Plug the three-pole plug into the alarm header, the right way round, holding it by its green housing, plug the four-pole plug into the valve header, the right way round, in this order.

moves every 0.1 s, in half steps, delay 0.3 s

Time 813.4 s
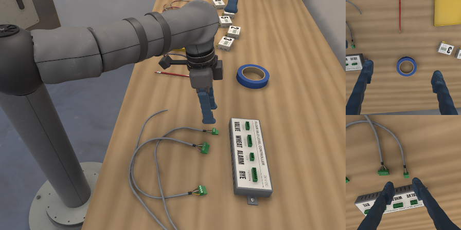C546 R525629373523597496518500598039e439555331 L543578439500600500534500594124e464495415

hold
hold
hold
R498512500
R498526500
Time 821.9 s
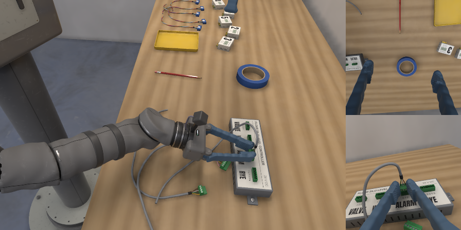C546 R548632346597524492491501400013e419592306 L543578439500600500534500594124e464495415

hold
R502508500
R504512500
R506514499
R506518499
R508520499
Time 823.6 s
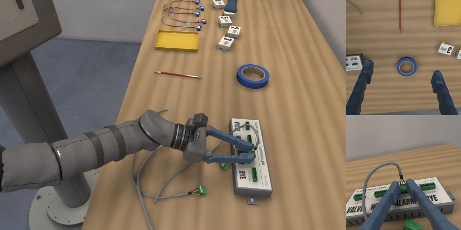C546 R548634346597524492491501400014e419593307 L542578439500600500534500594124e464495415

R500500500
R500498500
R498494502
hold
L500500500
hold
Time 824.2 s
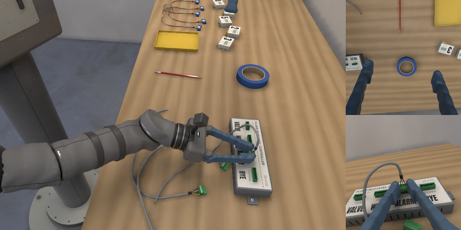C546 R548634346597525492491501400014e419592307 L543578439500600500534500594124e464495415

hold
R498494500500500500514
hold
hold
R498496500
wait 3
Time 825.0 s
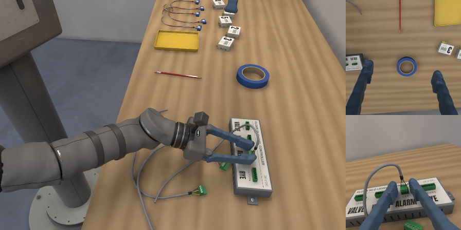C546 R548633346597525492491501400028e419592307 L543578439500600500534500594124e464495415

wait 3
R482494502
R460488502502500500500
R440474498518504502500
R431464493535508505500e454494444
R439460488555516509500
R450464485568522514500
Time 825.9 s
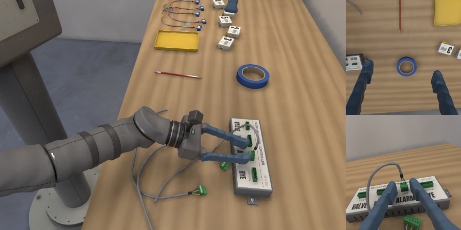C546 R544632346596525492491502400028e418592304 L543578439500600500534500594124e464495415

R462470483576528517500
R468474481576532519517
R472478481574536519500
R474482480572540519500
R476486480570544521500
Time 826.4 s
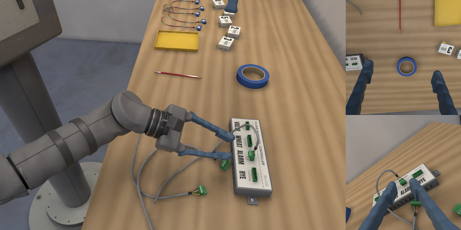C546 R532624343592538492474545414028e409592295 L543578439500600500534500594124e464495415

R478488480568546522500
R478492480566548522500e511502511
R480494478562552522500
R480498478561554524500
R482502478559556525500
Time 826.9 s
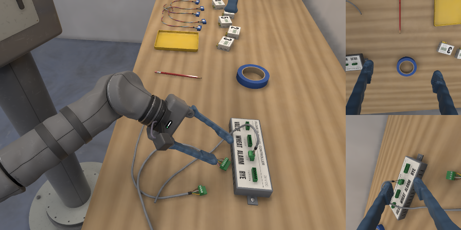C546 R526620339582557490444574463045e407594295 L543578439500600500534500594124e464495415

R482506478557558525500
R482508480555560525500
R482510482553562525500
R482514480551562525500
R482520482547564528500
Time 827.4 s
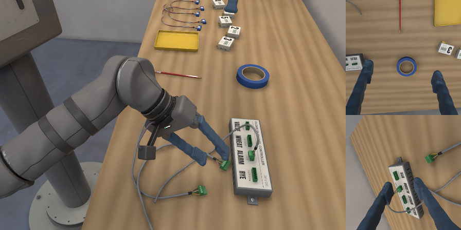C546 R522620334565576490428565526045e410594298 L543578439500600500534500594124e464495415

R482524482547564528500
R485530485545566528500
R484536483543566528500
R487542487539562528500
R489548489533554527500
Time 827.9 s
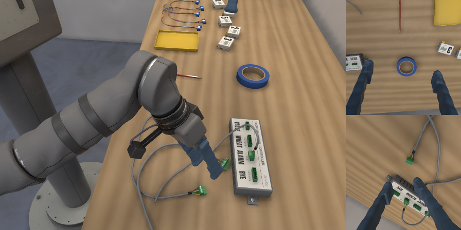C546 R518624329543590496445530578045e415592302 L543578439500600500534500594124e464495415

R493546493520536518500
R496540496
R498524498
hold
hold
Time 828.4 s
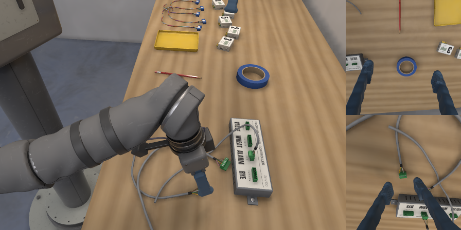C546 R515634327525597505479500598045e419590306 L543578439500600500534500594124e464495415

R500500500
hold
R500502500
R500514500
R500526500
R500538500
R500542500
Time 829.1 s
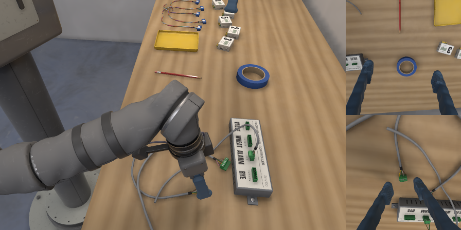C546 R515636327525597505479500598045e419592306 L543578439500600500534500594124e464495415

R500536500
R500524500
hold
hold
hold
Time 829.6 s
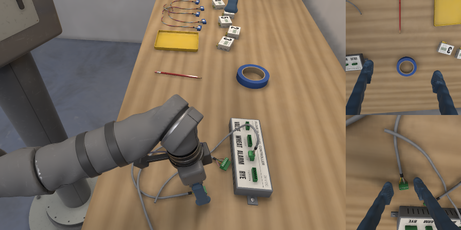C546 R515644327525597505479500598045e418595307 L543578439500600500534500594124e464495415

hold
R500500500500500500460
R500500500500500500460
R500500500500500500460
hold
R500500500500500500460
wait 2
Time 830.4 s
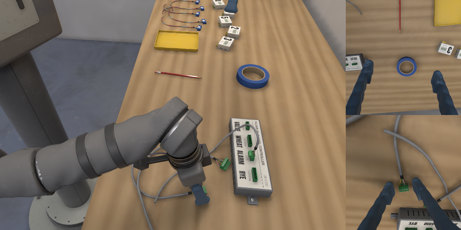C546 R515645327525597505479500598029e418596307 L543578439500600500534500594124e464495415

hold
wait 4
R501478506
R503456514498496498500
R510434523489480487500
R515428531476460476500
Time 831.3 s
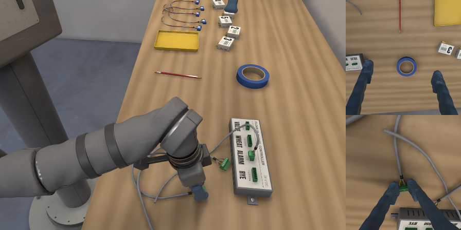C546 R515645327525597505479500598019e418596307 L543578439500600500534500594124e464495415

R520430536465446467500
R524436538459442466500
R526444542457442468500
R526450544455442470500
R528454546453442470500
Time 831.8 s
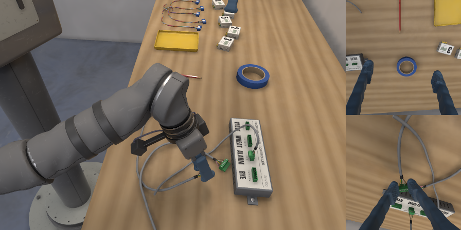C546 R518631333539592498458520588019e417593305 L543578439500600500534500594124e464495415

R528460546451442473500
R531464547449444475500
R531468547447446475500
R531470547443448475500
R531474547442450477500
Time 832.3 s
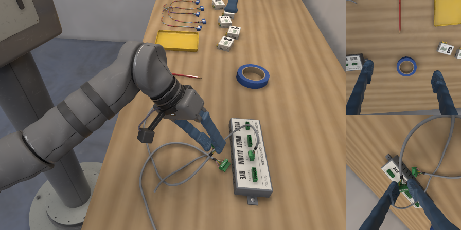C546 R524620343562578490435558548019e417593304 L543578439500600500534500594124e464495415

R531478549440450480500
R531482549440452480500
R533484547438454482500
R532488545436456482500
R532492543434460482500
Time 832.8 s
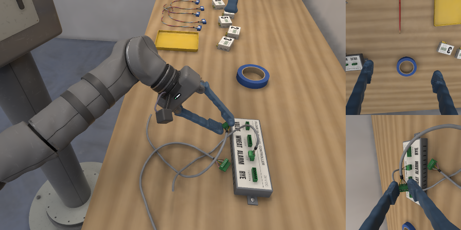C546 R531614354579560488439578489019e419591305 L543578439500600500534500594124e464495415

R532498543432462484500
R532502543430464485500
R532508539428464487500e528462521
R532514537428466487500e529464525
R533520533427470489500
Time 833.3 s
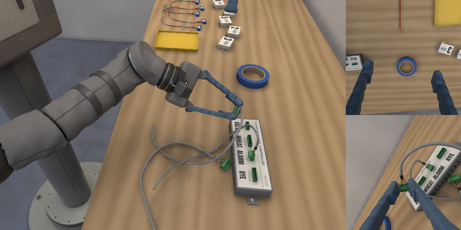C546 R538612364590542489462565434019e424585308 L543578439500600500534500594124e464495415

R535532531427474491500
R535542525429476495500
R530548515447484497500
R523548506470492499500
R514540499
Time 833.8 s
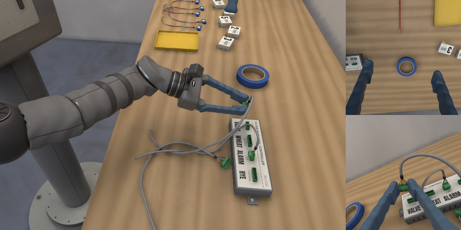C546 R546617372596527491486519403019e430578315 L543578439500600500534500594124e464495415

R508526497
hold
hold
R500502500
hold
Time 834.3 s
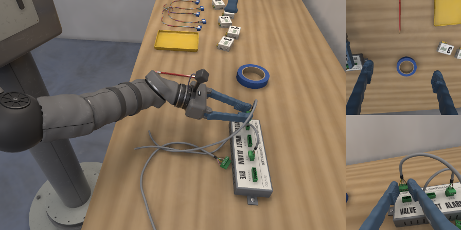C546 R550625373597525492491500400019e433580322 L543578439500600500534500594124e464495415

hold
R500512500
R498522498498498502500
R498528498
R500522498
R500514500
hold
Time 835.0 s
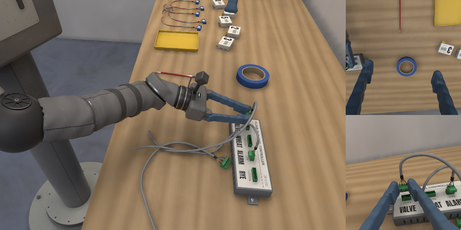C546 R550628373596525492492500400019e433581323 L543578439500600500534500594124e464495415

hold
hold
R500502500
R500504500
R500506500
R500508500
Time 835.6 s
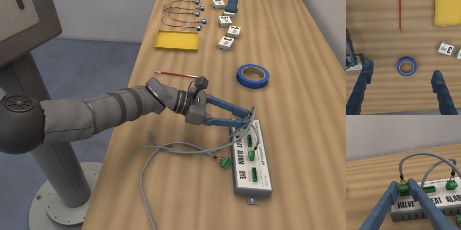C546 R550631373596526492492499400019e433582323 L543578439500600500534500594124e464495415

R502510500
R504514500
hold
hold
R504510500
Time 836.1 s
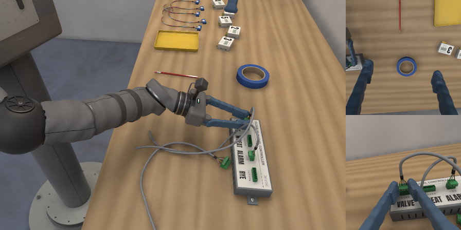C546 R550632373596525492492499400019e432583323 L543578439500600500534500594124e464495415

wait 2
R506514499
R506516499
R508518499
R510520499
R510522499
R512524499
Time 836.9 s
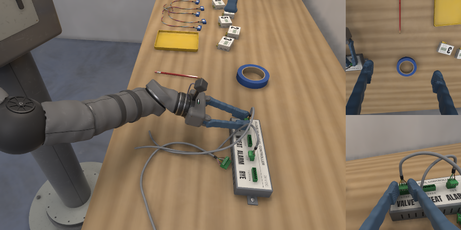C546 R550632373597525492492499400018e432584324 L542578439500600500534500594124e464495415

hold
hold
hold
R506508499e505492506
R502500500
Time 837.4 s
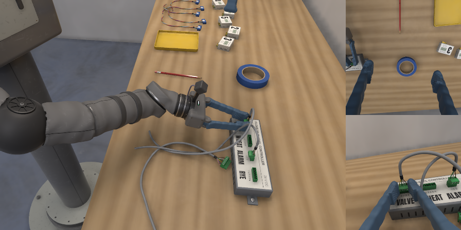C546 R550634373597525492492499400019e432585325 L542578439500600500534500594124e464495415

R500498500
R500494500
hold
hold
R498494500500500498514
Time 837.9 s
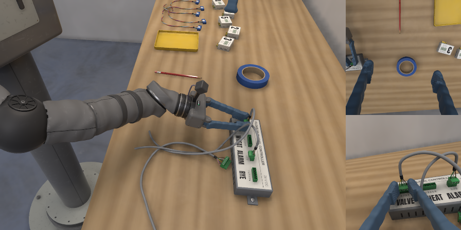C546 R550634373596526492492499400019e433583324 L543578439500600500534500594124e464495415

hold
hold
R498500500
hold
hold
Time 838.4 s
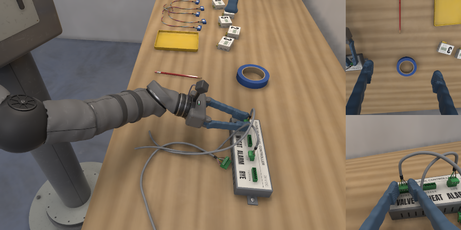C546 R550633373596525492492499400024e433583324 L543578439500600500534500594124e464495415

hold
hold
R482498502
R462492504502500502500
R436478502515502505500
R423466497529508507500
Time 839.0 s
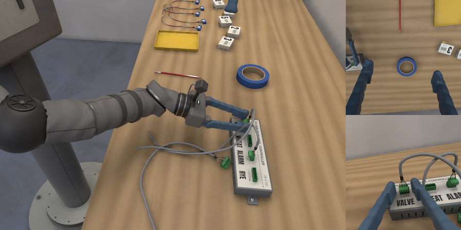C546 R550633373596525492492499400033e433583324 L543578439500600500534500594124e464495415

R427458489549516511500
R440460482566524514500
R458462476574532517500e470514459
R467466473576536517513e475516472
R475468470574542517500
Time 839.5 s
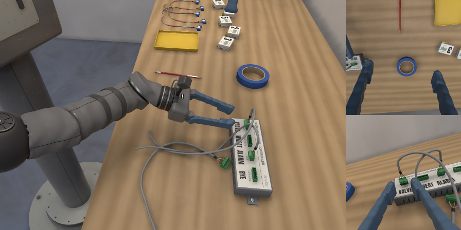C546 R537628373595531493488515402033e427583313 L543578439500600500534500594124e464495415

R479472468570546517500
R483476467568552516500
R485480467566554516500
R489484469564558514500
R493484469560560514500
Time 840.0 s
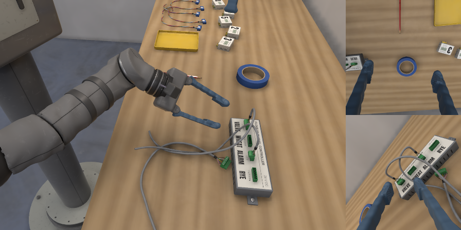C546 R529620366587548489458561432046e422588307 L543578439500600500534500594124e464495415

R495488470558562515500e518512537
R497492470556564515500
R497494470553566513500
R499498472551566513500
R502500476549568511500
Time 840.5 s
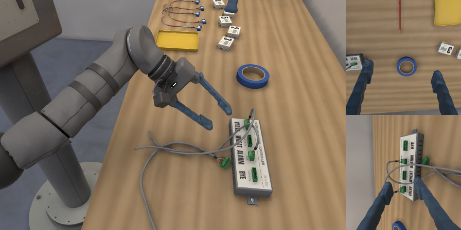C546 R527616359573566482432573493046e423593313 L543578439500600500534500594124e464495415

R502504478547570514500
R502506480546572514500
R504508480546572514500
R506512481543574512500
R506516483541574512500
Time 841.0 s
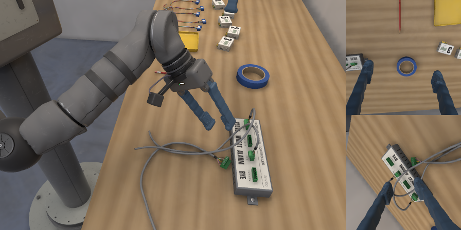C546 R527616353554581478439556556046e428594323 L543578439500600500534500594124e464495415

R507520489542574514500
R507522491542574514500
R507528493540574514500
R510536495536570515500
R514556499525550510500
